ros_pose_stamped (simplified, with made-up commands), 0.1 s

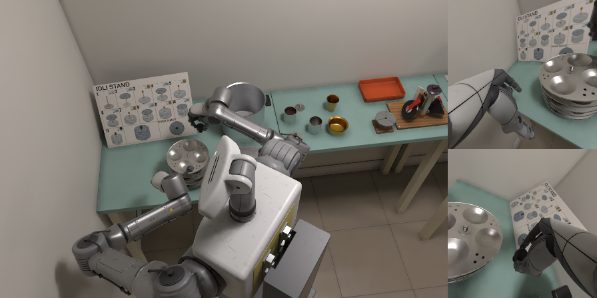R 542 -444 173, 1 0 -100, 99 16 1, 16, tips 15 28 134, 17 71 135, 7 48 68, -11 47 61. L 486 -157 144, -1 -25 -97, -100 3 1, 61, tips 10 1 134, 16 -103 136, 7 -47 80, -11 -44 71. Base. Camera -208 413 1564, 35 -47 -81, -84 -54 -5
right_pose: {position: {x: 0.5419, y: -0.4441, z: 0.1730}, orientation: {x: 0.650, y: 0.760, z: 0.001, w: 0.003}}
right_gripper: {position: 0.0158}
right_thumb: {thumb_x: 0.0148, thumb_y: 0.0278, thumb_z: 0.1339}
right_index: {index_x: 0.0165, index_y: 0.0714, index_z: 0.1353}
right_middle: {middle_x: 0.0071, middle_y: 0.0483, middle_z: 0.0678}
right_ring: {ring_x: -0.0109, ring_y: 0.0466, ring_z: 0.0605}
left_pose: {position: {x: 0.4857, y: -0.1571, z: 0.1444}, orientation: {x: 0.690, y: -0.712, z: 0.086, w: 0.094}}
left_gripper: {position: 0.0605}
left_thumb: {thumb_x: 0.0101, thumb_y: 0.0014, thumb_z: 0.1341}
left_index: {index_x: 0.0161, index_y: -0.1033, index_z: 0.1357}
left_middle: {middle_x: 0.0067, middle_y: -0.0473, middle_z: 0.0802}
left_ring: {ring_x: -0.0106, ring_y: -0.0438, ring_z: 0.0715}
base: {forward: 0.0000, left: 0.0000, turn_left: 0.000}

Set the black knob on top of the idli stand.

right_pose: {position: {x: 0.5340, y: -0.4039, z: 0.1957}, orientation: {x: 0.649, y: 0.761, z: 0.000, w: 0.001}}
right_gripper: {position: 0.0005}
right_thumb: {thumb_x: 0.0148, thumb_y: 0.0405, thumb_z: 0.1310}
right_index: {index_x: 0.0177, index_y: 0.0592, index_z: 0.1322}
right_middle: {middle_x: 0.0071, middle_y: 0.0481, middle_z: 0.0675}
right_ring: {ring_x: -0.0109, ring_y: 0.0467, ring_z: 0.0605}
left_pose: {position: {x: 0.4856, y: -0.1570, z: 0.1444}, orientation: {x: 0.690, y: -0.712, z: 0.086, w: 0.094}}
left_thumb: {thumb_x: 0.0102, thumb_y: 0.0018, thumb_z: 0.1341}
left_index: {index_x: 0.0161, index_y: -0.1036, index_z: 0.1356}
left_middle: {middle_x: 0.0067, middle_y: -0.0474, middle_z: 0.0806}
left_ring: {ring_x: -0.0106, ring_y: -0.0435, ring_z: 0.0718}
base: {forward: -0.0001, left: -0.0002, turn_left: 0.000}
